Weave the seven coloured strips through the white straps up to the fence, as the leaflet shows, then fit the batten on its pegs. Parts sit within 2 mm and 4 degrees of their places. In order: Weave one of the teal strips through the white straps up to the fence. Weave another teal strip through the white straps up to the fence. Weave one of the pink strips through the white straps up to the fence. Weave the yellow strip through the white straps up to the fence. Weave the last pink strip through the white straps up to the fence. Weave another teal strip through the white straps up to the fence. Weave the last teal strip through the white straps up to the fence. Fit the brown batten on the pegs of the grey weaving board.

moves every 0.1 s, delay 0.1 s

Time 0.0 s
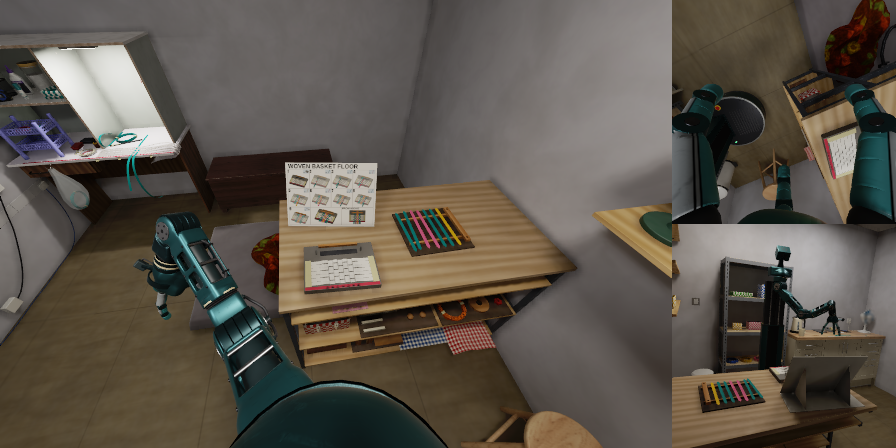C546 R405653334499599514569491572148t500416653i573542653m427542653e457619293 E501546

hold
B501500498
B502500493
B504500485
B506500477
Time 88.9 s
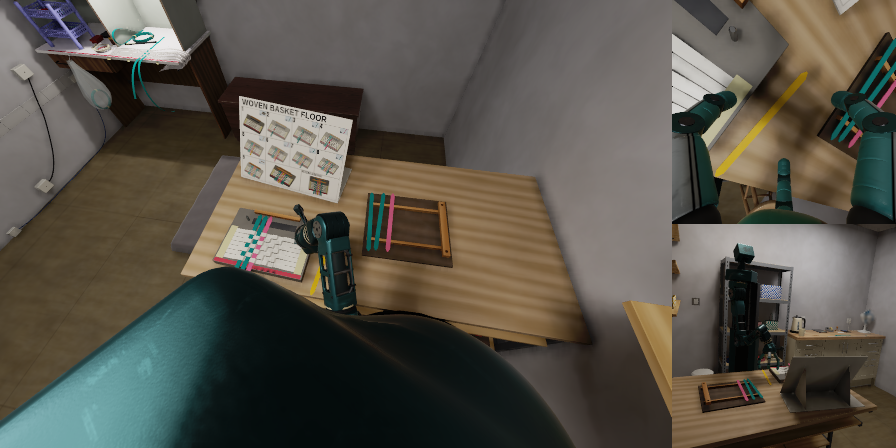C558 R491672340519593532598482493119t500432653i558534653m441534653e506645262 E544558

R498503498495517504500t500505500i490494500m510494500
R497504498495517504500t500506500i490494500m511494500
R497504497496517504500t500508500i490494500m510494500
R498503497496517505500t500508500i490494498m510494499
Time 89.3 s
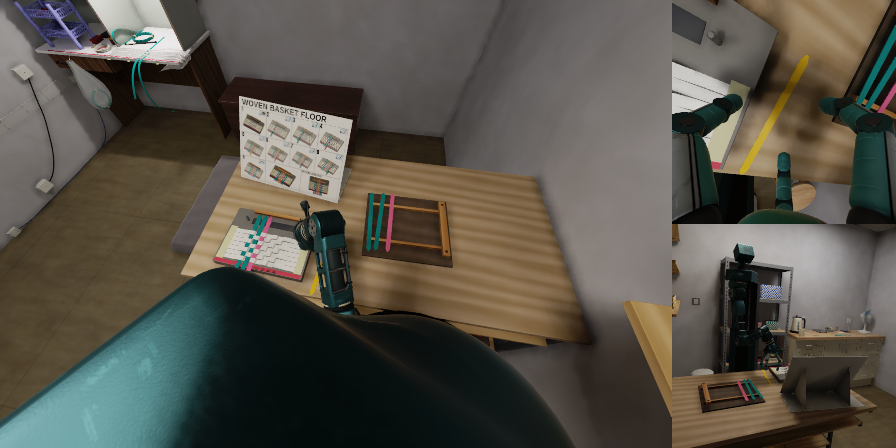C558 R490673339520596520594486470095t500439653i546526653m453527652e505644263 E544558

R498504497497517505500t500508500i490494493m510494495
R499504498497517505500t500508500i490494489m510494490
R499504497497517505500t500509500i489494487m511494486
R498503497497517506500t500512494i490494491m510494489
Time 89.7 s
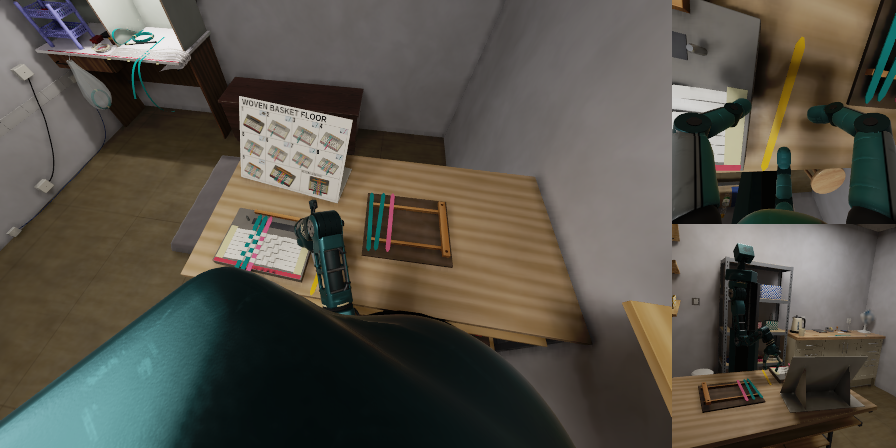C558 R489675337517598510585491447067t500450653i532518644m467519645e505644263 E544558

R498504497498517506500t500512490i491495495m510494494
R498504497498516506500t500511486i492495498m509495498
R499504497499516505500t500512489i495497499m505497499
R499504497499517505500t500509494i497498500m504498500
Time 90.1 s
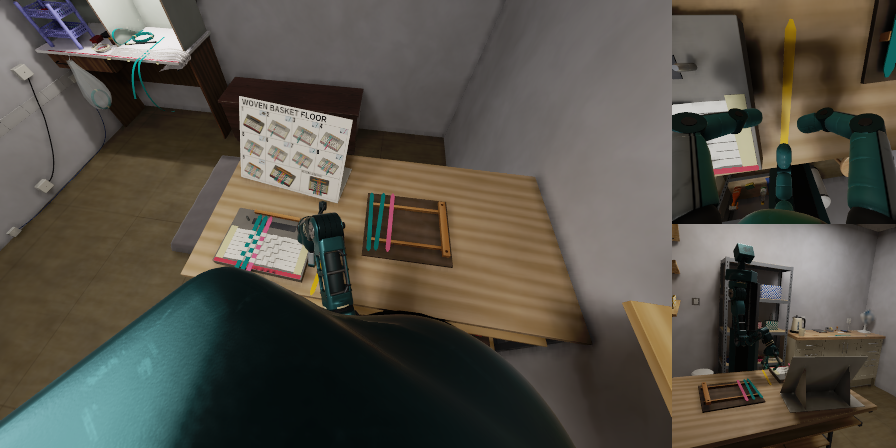C558 R488677336510599503570495429038t500466640i521512636m479512636e506645262 E544558

R498504497499517506500t500507498
R498504497500517506500t500505500
R499504497500516506500t500505500
R498505497500515505500
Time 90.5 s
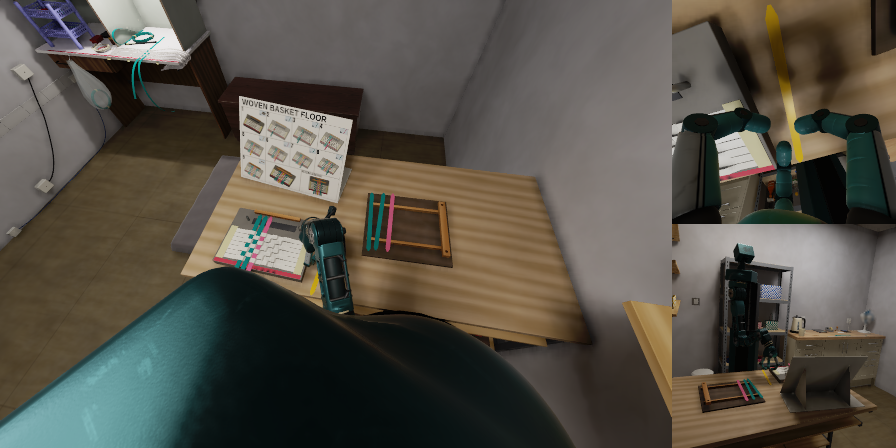C558 R487678334502600501550500413029t500475637i519511637m481511637e506645259 E544558

R499507498500511504500t500504499i496498498m503498498
R499508498500506502500t500501500i499500500m499500500
R500507499500503501500m499500500
hold
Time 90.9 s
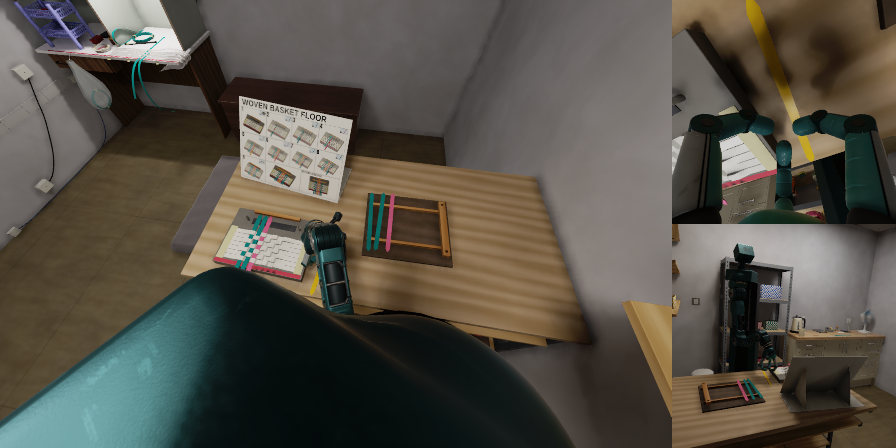C558 R486681333497600500538501407024t500479636i517510636m482510636e507646256 E544558

hold
R500500500
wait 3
R502507501
R504514502
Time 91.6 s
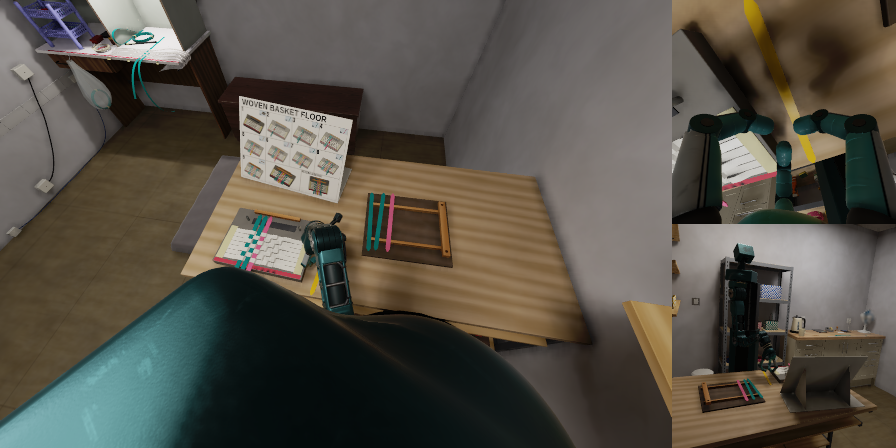C558 R486682334497600501537502407026t500478637i518510636m482511636e507646256 E544558

R505516502
R504514502
R502512501
R501510500
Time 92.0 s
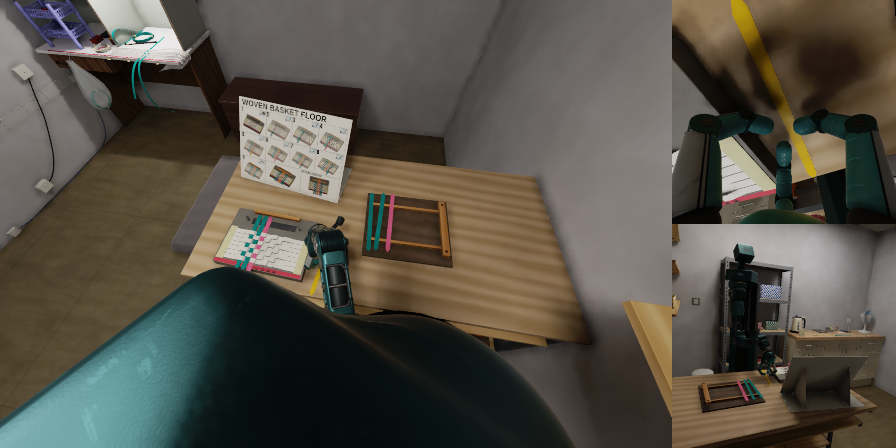C558 R488688334497600501537502407026t500478637i518510636m482511636e507646255 E544558

R500508499
R500507499
R500504500
hold
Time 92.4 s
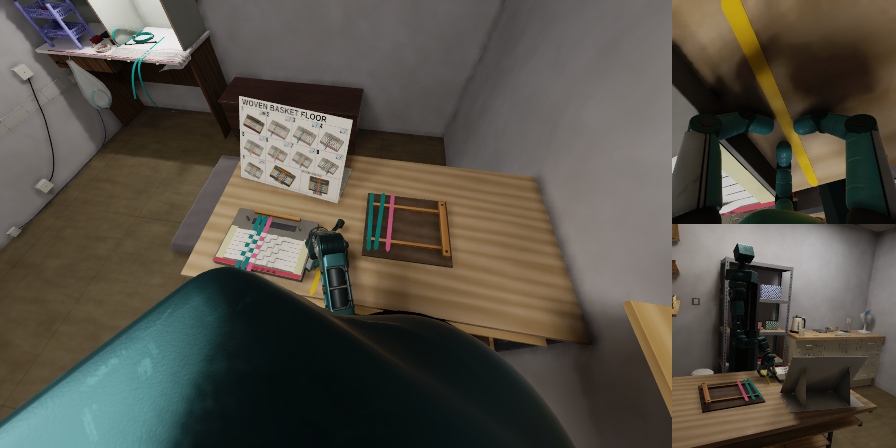C558 R488692334497600501537502407026t500478637i518510636m482511636e507646254 E544558

hold
R500501500i501501501
R500502500
hold
R500502500i502501501
R500502500500500500500
hold
R500502500i502501502
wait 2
Ri503501503
hold
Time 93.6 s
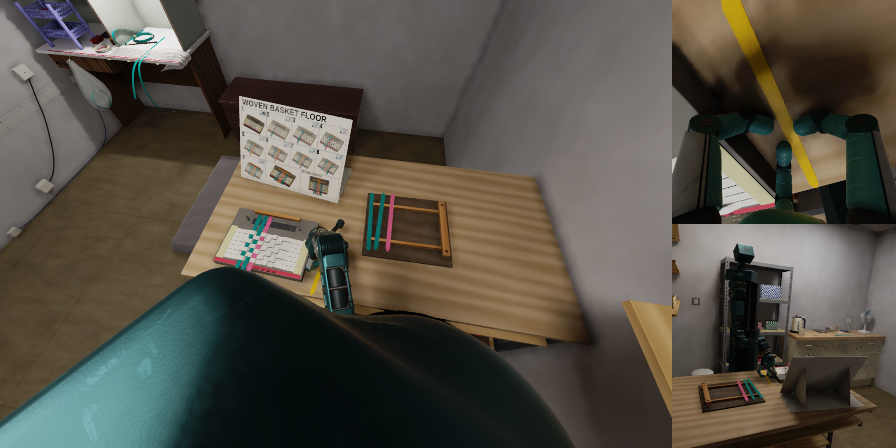C558 R488692335497600501537502407026t500479636i518510636m482511636e507646254 E544558

hold
hold
Ri503502503
R500503500
hold
hold
Ri504502504
R500502500
hold
hold
Ri504502504
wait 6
R501504500
hold
R500503500
R500503500i505503504
hold
hold
Rt500505500i497498501m504498500
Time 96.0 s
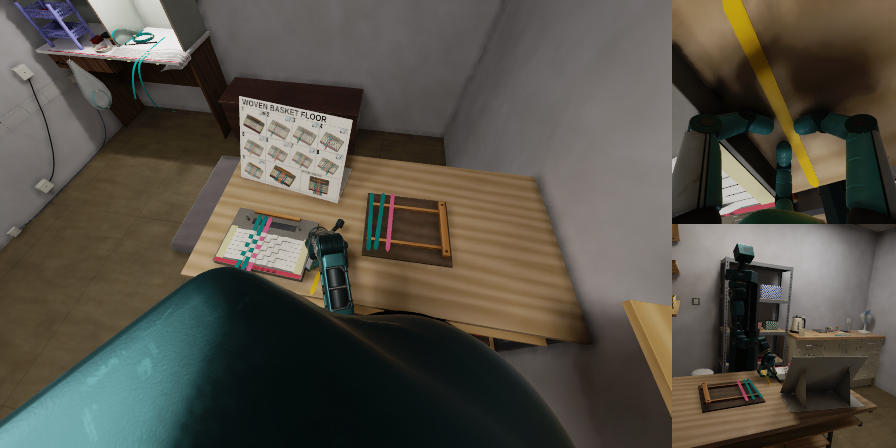C558 R488692335497600501537502407026t500478636i518511636m482511636e507646254 E544558

Ri496498500
R500502500t500505500i496498500m504498500
Rt500504500i496498500m504498500
Rt500499500i500500501m504498500
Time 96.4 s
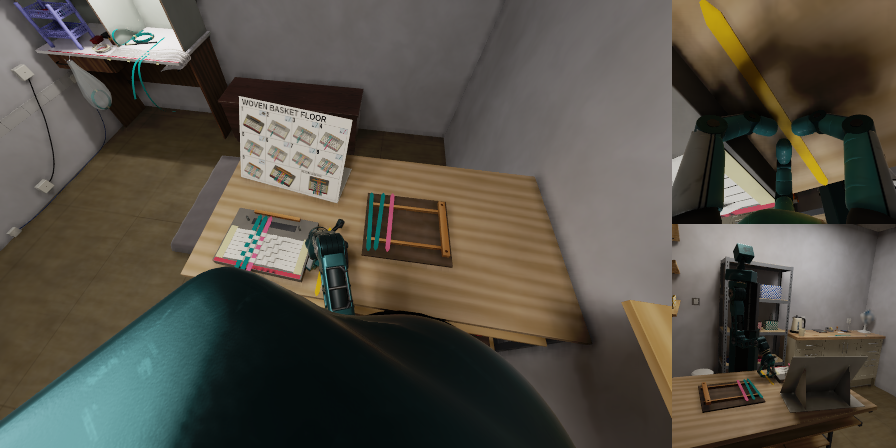C558 R488692335497600501537502407019t500483637i516509636m485509636e507646254 E544558

Rm505497500
hold
Rt500503499i497498499m502499498
Rt500505498i495497497m504498496
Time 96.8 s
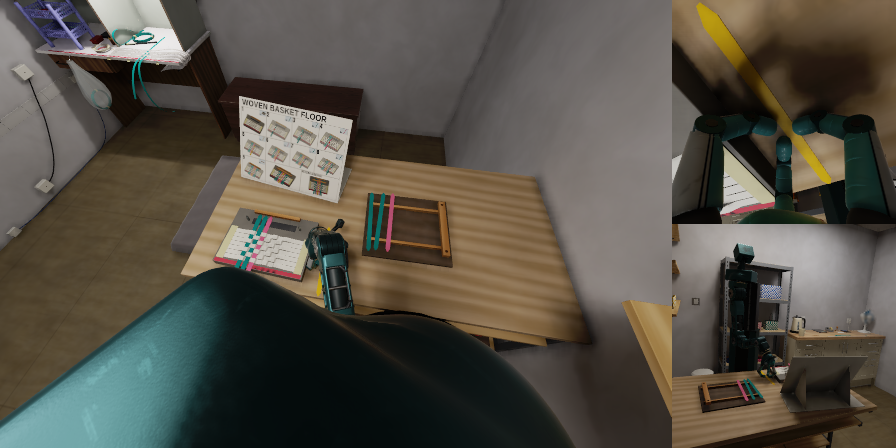C558 R488691335497600501537502407018t500482637i517510637m488507637e507646254 E544558

hold
hold
hold
R501498499
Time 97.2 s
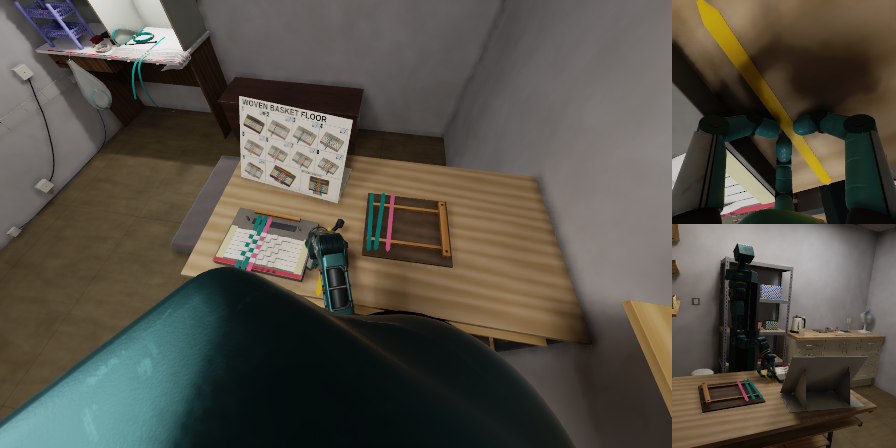C558 R488692335497600501537502407015t500486636i517510636m488507636e507646254 E544558

R501494499
R500491500
R500490500
R500490500
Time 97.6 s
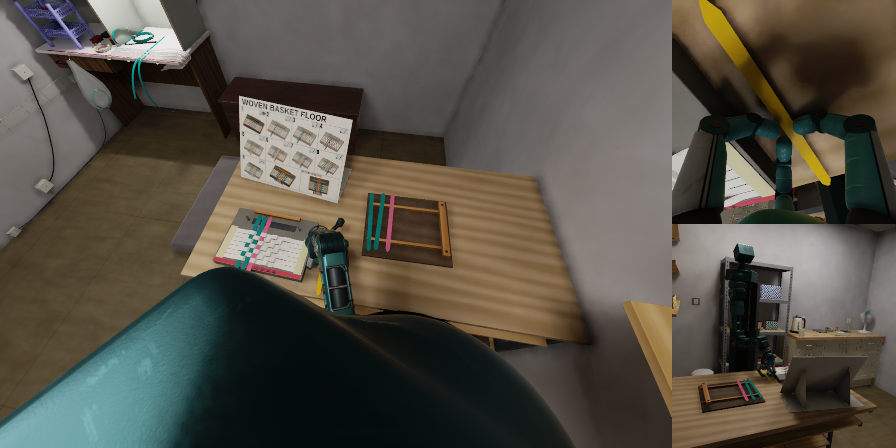C558 R488689334497600501537502407015t500486635i517510637m489507635e507646254 E544558

R500490500
R500487500
R500484501
R500489501i494497497
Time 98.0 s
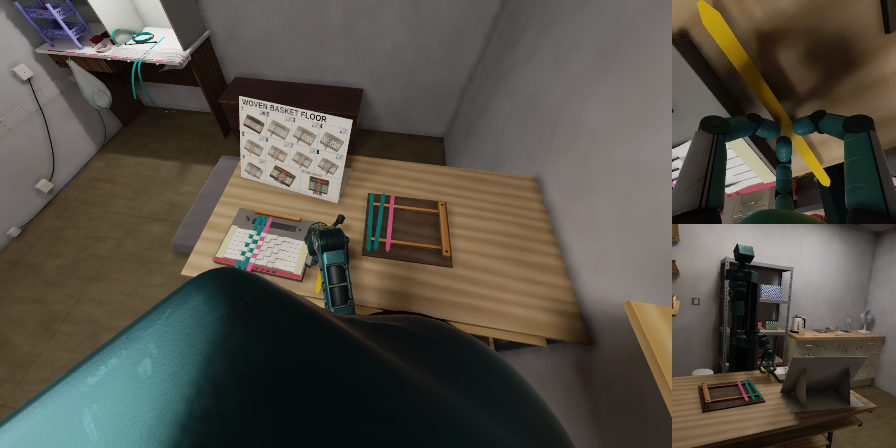C558 R488684334497600501537502407013t500487635i517510637m489506635e507646255 E544558

R500496500
hold
hold
R500500500
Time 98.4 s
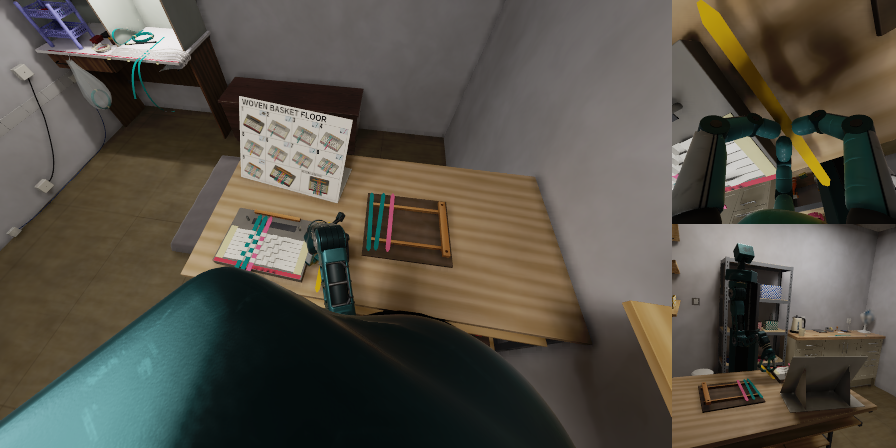C558 R488682334497600501537502407013t500487635i516509637m489506635e507646256 E544558

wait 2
R506494502
R515489505
R530492510
R542498513
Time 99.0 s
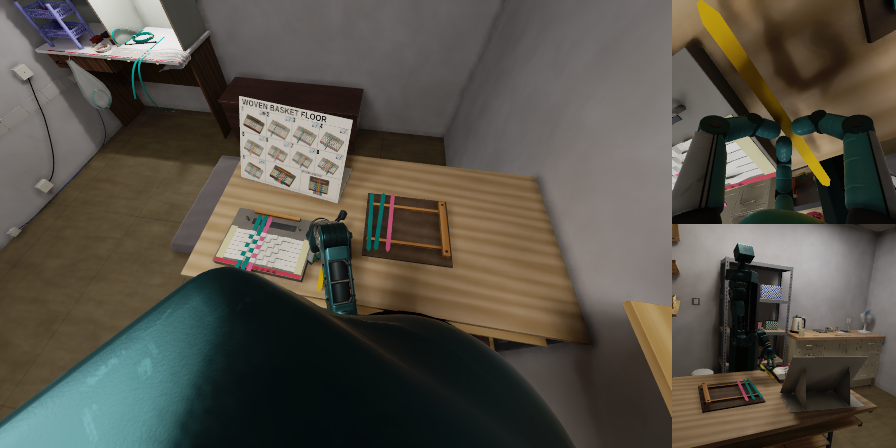C558 R491680335497600501537502407013t500487635i516509637m489506635e508646258 E544558

R549500516
R551500516501501499500
R551500517
R551501516
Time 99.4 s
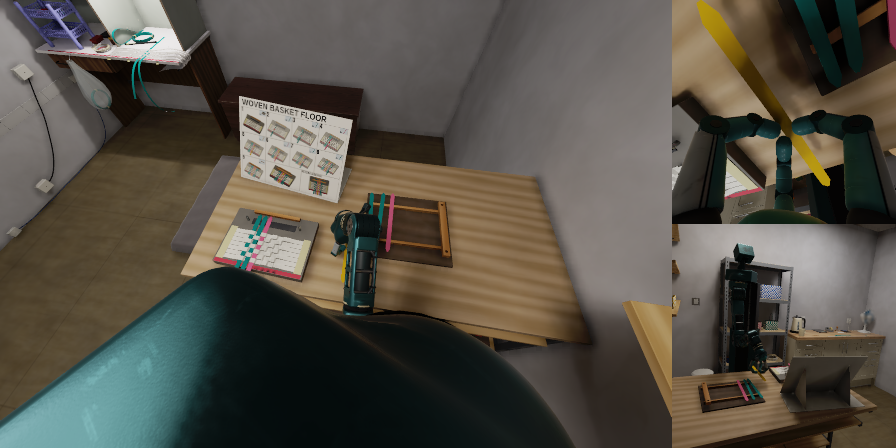C558 R510679342497600501537502407013t500487635i516509637m489506635e511644263 E544558

R551500516
R551500516
R551500516
R551501516501501500500
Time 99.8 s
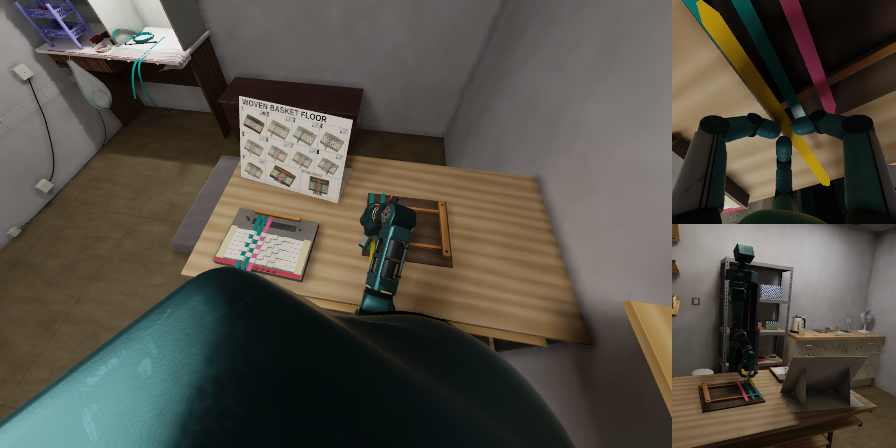C558 R532679349497600502536503407013t500487635i516509637m489506635e519641272 E544558

R551500517
R550500516
R548500515
R544502514
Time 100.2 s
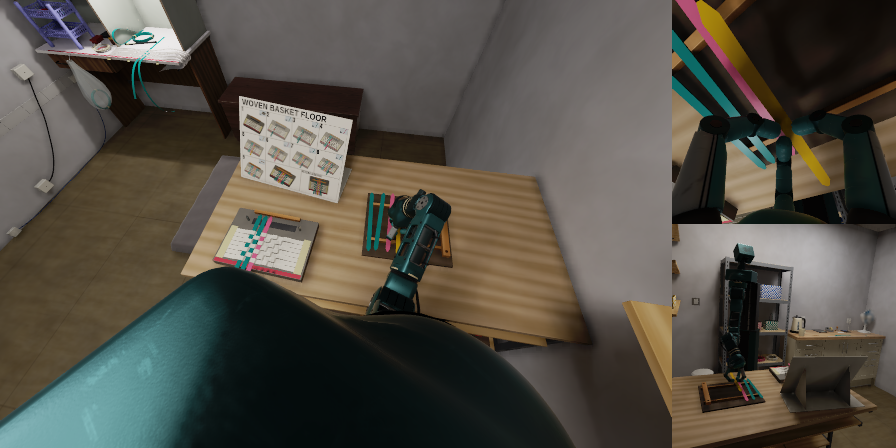C558 R553680356497600502536503407013t500487635i516509637m489506635e530635281 E544558

R530507510
R515512505
R504512501
R500508500
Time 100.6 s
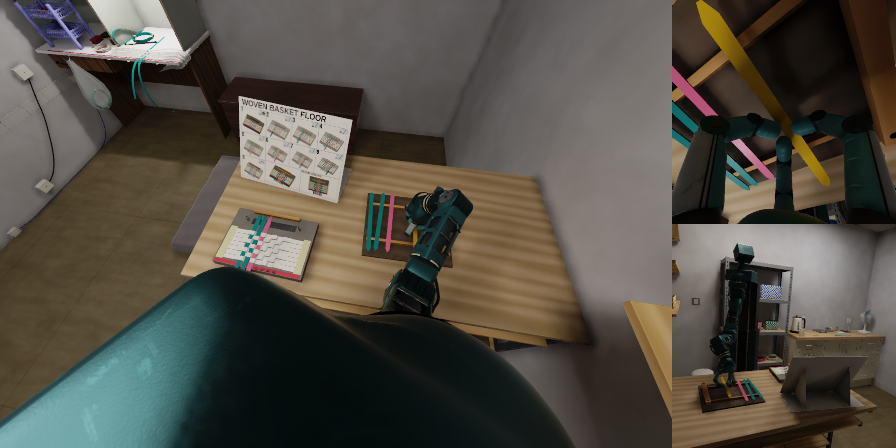C558 R566683360497600502536503407013t500487635i516509637m489506635e538628287 E544558

R499506500
R500506500
R500504500t500498500i497498497m499500500
Rt500494501i501500498m495503501
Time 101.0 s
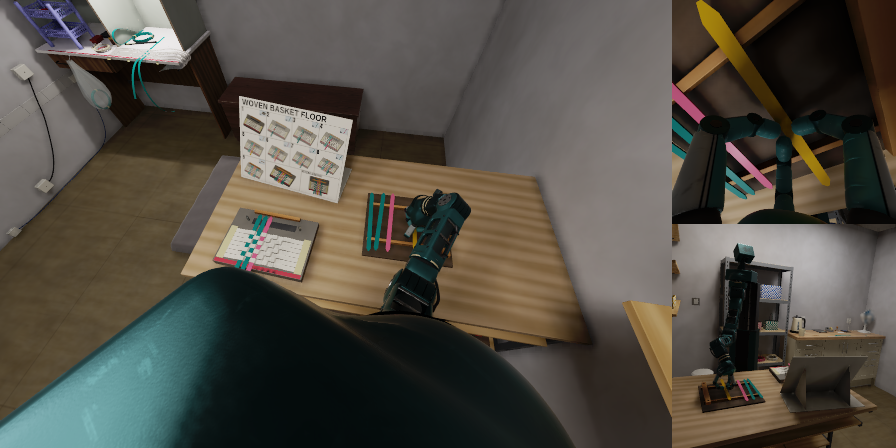C558 R566686361497600502536503407013t500487635i516509637m489506635e538628287 E544558

Rt500491502i503502499m492505502
Rt500492501i504502500m492505501
Rt500496501m495503501
Rt500499500
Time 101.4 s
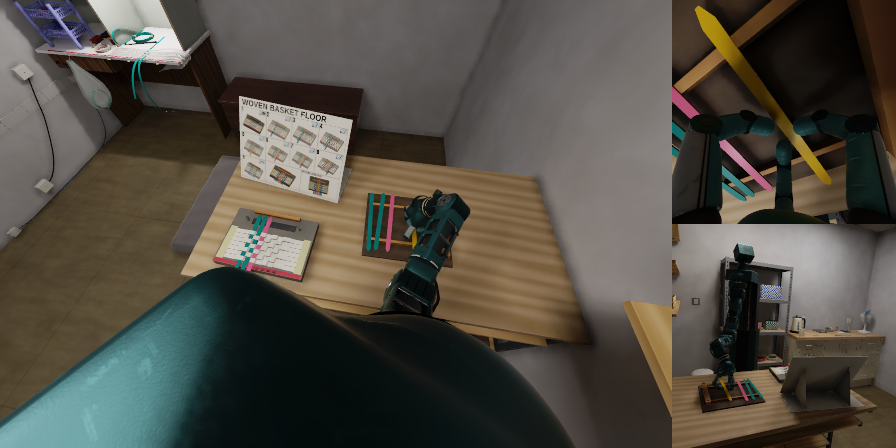C558 R566686360498600503536503407026t500478636i518511636m482510636e538628287 E544558

hold
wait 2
R500499500
R500492500
R500484500
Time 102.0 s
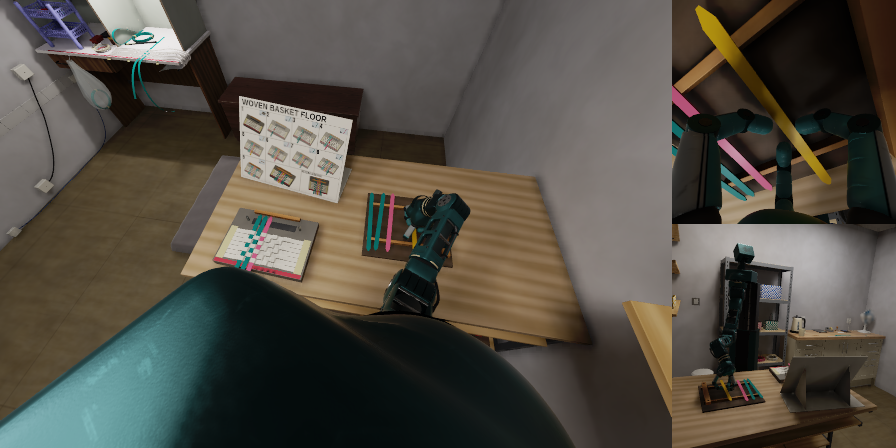C558 R566686360497600503536503407029t500477636i520512636m480511637e538628287 E544558

R500478500
R500477500
R500480500
R500486500500500500500
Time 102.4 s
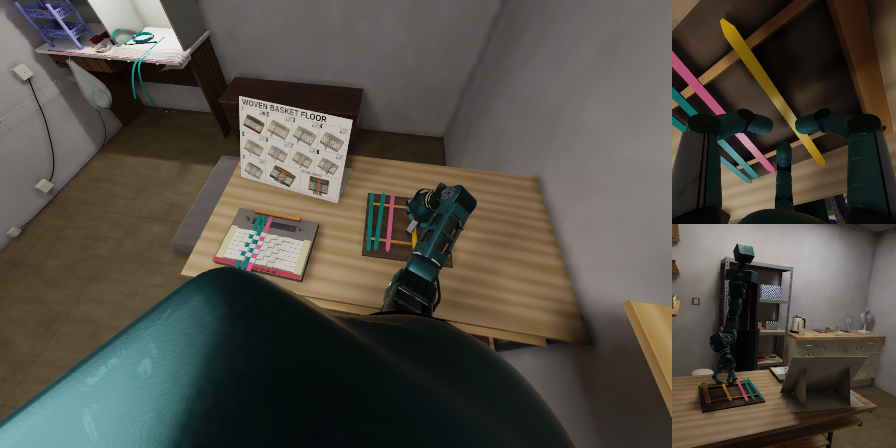C558 R566677360498600503536504407029t500477636i520512636m480511637e538628288 E544558

R500492500
R500496500
hold
hold
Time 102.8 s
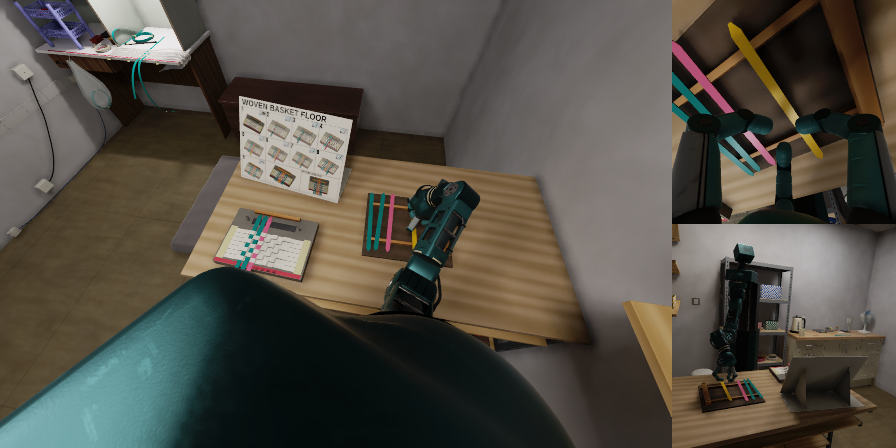C558 R566674360498600503536504407029t500477636i520512636m480511637e539628288 E544558

hold
Rt500498502i502501502m498501502
Rt500486511i513507511m487507511
Rt500466517i532519518m468519518
Rt500450513i545526513m455526513
Rt500460505i539522504m461522504
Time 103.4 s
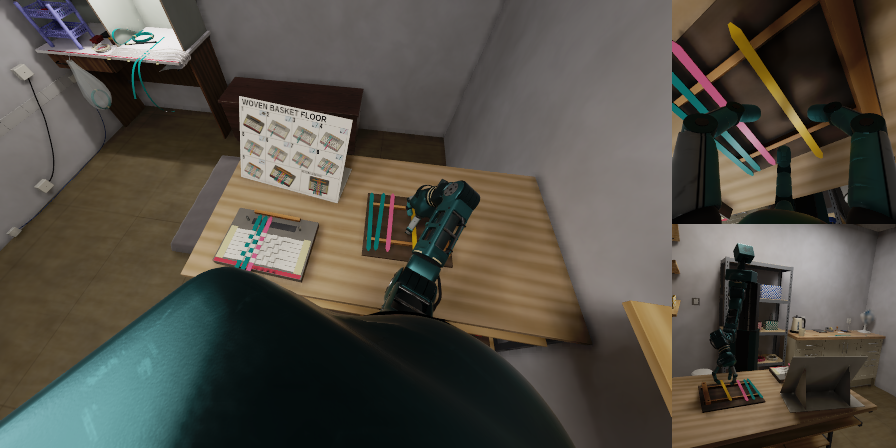C558 R566674360498600503536504407080t500452652i542524653m458524653e539628288 E544558

Rt500473499
Rt500488498
hold
Rm499501499
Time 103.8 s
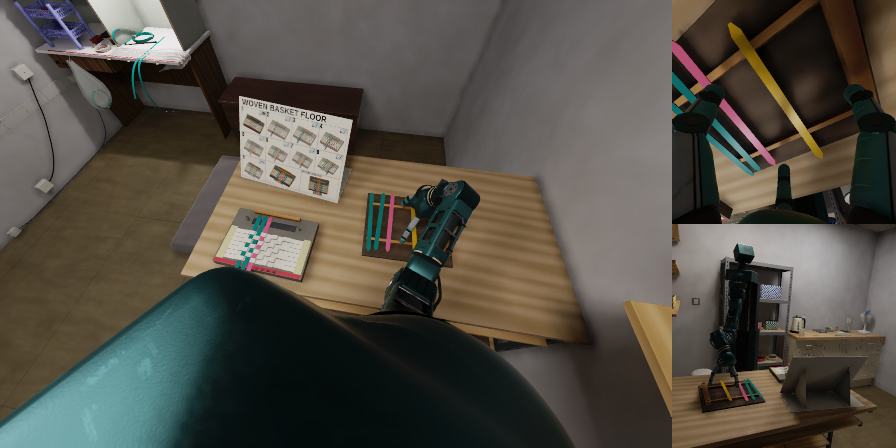C558 R566674360498600503536504407148t500416653i572542653m428542653e539628288 E544558

R500499500500498499500t500504500i499500500m501500500
R500500499500495498500t500508501i494497502m506497502
R500500499500490497500t500502500i499499500m501499500
R499501498500486495500t500503499i495497499m505497499
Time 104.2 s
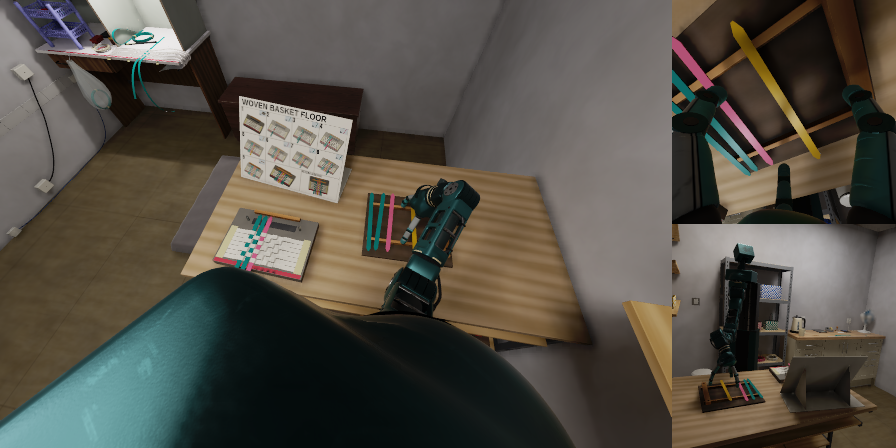C558 R566674360500600503540503409143t500421653i570540654m430540654e539628288 E544558

R499500498500484494500t500507499i493496498m507496498
R499500498500483494500t500510500i492495499m508495499
R500500498500483494500t500509500i491495500m509495500
R500501498500483494500t500507500i490494500m510494500
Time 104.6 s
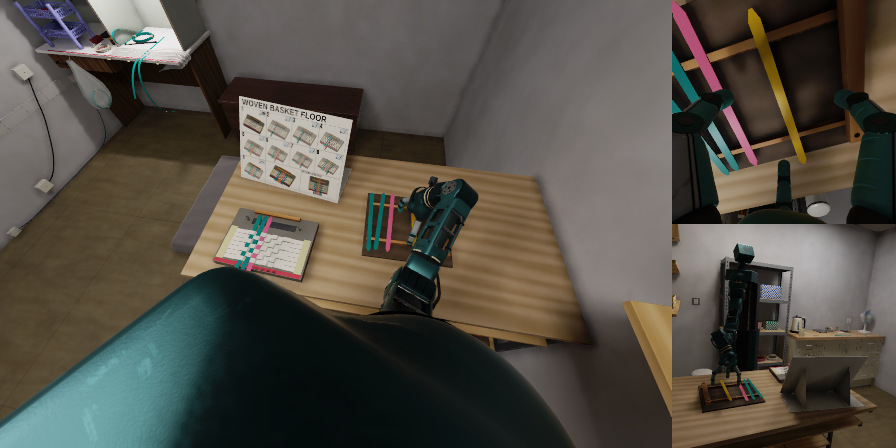C558 R566674359507600504561499421125t500429653i561535652m439535653e538628288 E544558

R500501497501483494500t500505500i490494500m510494500
R500500497502483494500t500505500i490494500m510494500
R500500497502483494500t500506500i490494500m510494500
R499501497502483494500t500508500i490494500m510494500
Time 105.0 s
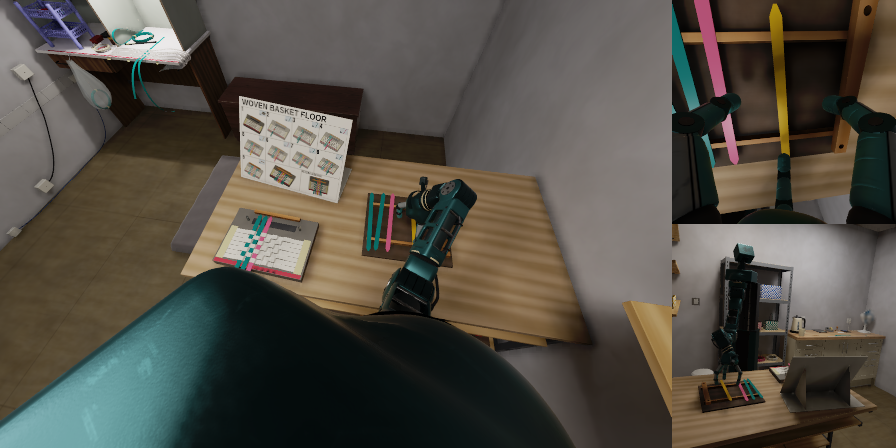C558 R567674359515598509578494438101t500437653i549528653m451528653e538628288 E544558

R499501497502483494500t500508500i490494500m510494500
R500501497503483494500t500509500i490494500m510494500
R500500498504483495500t500508500i490494500m510494500
R500501497504483495500t500509500i489494500m511494500
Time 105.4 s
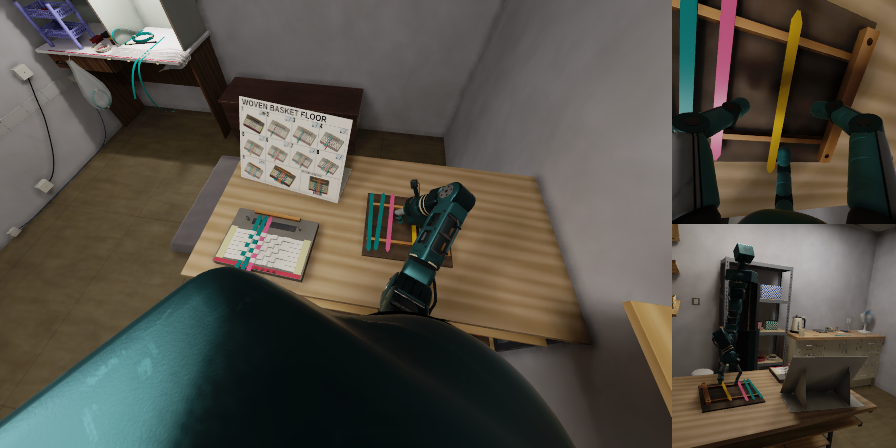C558 R567674358521596518591488459075t500448653i537521653m463521653e537630286 E544558

R500501497504483495500t500512500i489494500m511494500
R500501497504483495500t500512500i489494500m511494500
R501501497504483496500t500512500i489494500m511494500
R501501497505483496500t500513500i495497500m505497500
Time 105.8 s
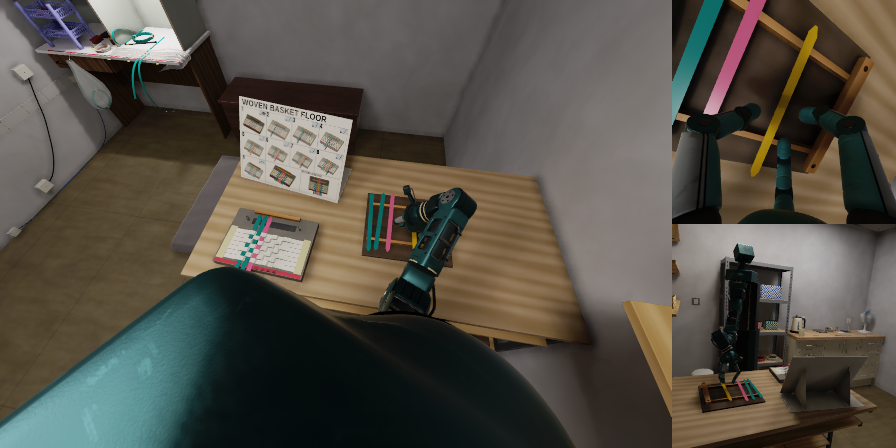C558 R567674357522593529597483482046t500462653i524514653m476514653e536632284 E544558

R500501497505483497500t500513500i495497500m505497500
R500500497505483497500t500512500
R501500497505483497500t500502499i493496498m507496498
R501501497506483497500t500502500i499499500m501499500
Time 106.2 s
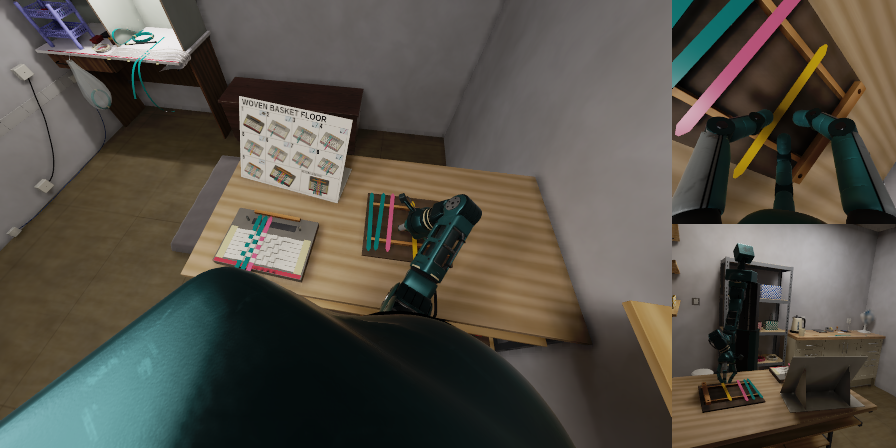C558 R567674356517590541598479506026t500477653i518510653m482510653e536633281 E544558

R501502497506484498500t500503500
R501501497505484498500
R500502498504487498500
R500504498503491499500
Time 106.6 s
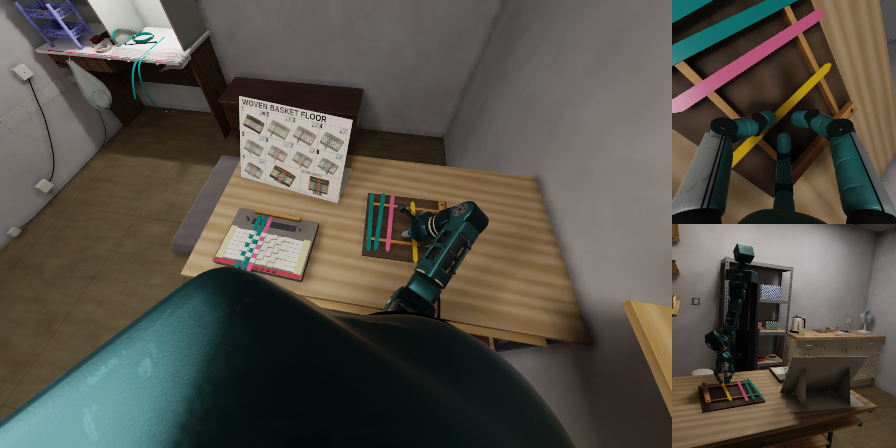C558 R567675355509585552593474526023t500480653i517510653m483510653e538633279 E544558

R500505499
R501503500501498500500
hold
hold
